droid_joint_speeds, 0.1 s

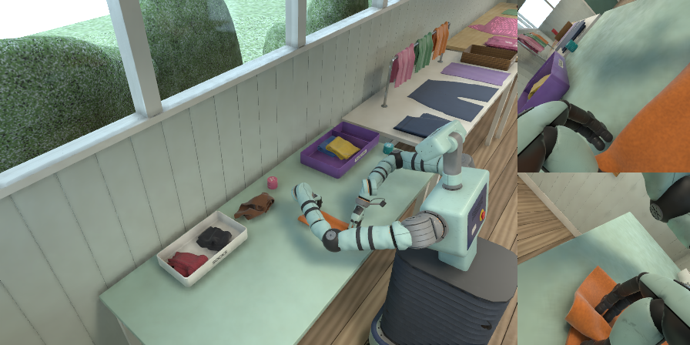R joints 82 28 -71 109 84 -63 26, 383 122 22, 0 5 -100, 3 100 5, 32, tips 12 17 105, 18 61 105, 3 62 105. L joints 70 41 -42 70 123 -89 -32, 599 116 21, 0 -5 -100, -1 100 -5, 37, tips 12 -12 104, 18 -61 105, 4 -61 105. Torso joints 158. Base. Camera -122 1302 1267, 54 -60 -59, -76 -64 -5

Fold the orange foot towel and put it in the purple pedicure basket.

[0.08, 0.05, 0.04, 0.04, 0.11, -0.04, 0.03, 0.57, 0.000, 0.000, 0.000, 0.000, 0.012, 0.000, 0.000, 0.021, 0.001, 0.08, 0.01, -0.01, 0.02, 0.04, -0.04, 0.10, 0.55, 0.000, 0.000, 0.000, 0.000, 0.000, 0.000, 0.000, -0.010, 0.000, 0.000, 0.000, 0.000, 0.00]
